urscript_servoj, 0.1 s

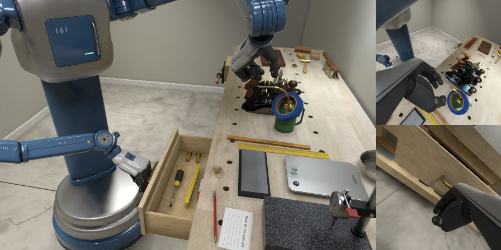R joints 35 26 -96 106 -5 -51 61, 434 110 -26, 7 8 -99, 70 70 11, 7, tips 21 52 177, 30 81 178, 6 80 177, -18 81 173, -39 84 155. L joints 114 36 -125 73 108 -115 -124, 737 478 526, 10 64 -76, 94 18 28, 35, tips 21 -38 176, 34 -95 178, 9 -94 178, -14 -57 94, -30 -55 84. Torso joints 416. Camera 1337 -226 873, -71 46 -53, 54 84 0
servoj([0.6040, 0.4574, -1.6739, 1.8565, -0.0921, -0.8985, 1.0668]) # right
rq_move(242) # right
set_thumb([0.021, 0.052, 0.177]) # right
set_index([0.030, 0.081, 0.178]) # right
set_middle([0.006, 0.080, 0.177]) # right
set_ring([-0.018, 0.081, 0.173]) # right
set_little([-0.039, 0.084, 0.155]) # right
servoj([1.9909, 0.6215, -2.1901, 1.2790, 1.8763, -2.0037, -2.1597]) # left
rq_move(189) # left
set_thumb([0.021, -0.038, 0.176]) # left
set_index([0.034, -0.095, 0.178]) # left
set_middle([0.009, -0.094, 0.178]) # left
set_ring([-0.014, -0.057, 0.094]) # left
set_little([-0.030, -0.055, 0.084]) # left
set_torso([0.416])

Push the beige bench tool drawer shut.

servoj([0.6605, 0.3747, -1.6694, 1.7700, 0.0019, -0.8980, 1.0280]) # right
rq_move(240) # right
set_middle([0.005, 0.083, 0.178]) # right
servoj([2.0431, 0.6536, -2.1862, 1.4247, 1.9553, -2.0136, -2.0377]) # left
rq_move(190) # left
set_torso([0.417])
